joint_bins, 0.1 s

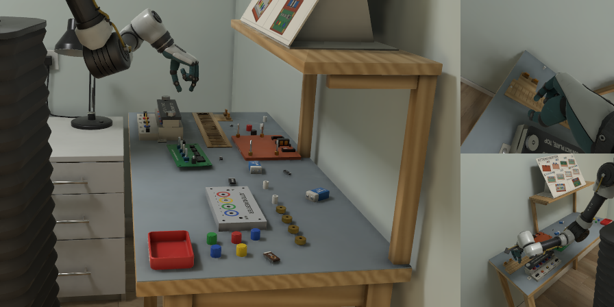R joints 9 21 88 -19 -91 79, 414 -477 98, 0 -5 -100, 12 -99 5, 11, tips 15 27 125, 15 63 126, 6 44 74, -10 40 66, -22 39 59. Torso joints 448. Base. Camera -1394 -603 474, 95 -1 -31, 0 -100 4

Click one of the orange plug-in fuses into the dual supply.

132 131 118 130 134 127 7 128 130 128 128 127 128 128 128 128 128 128 128 128 128 128 128 128 128 128
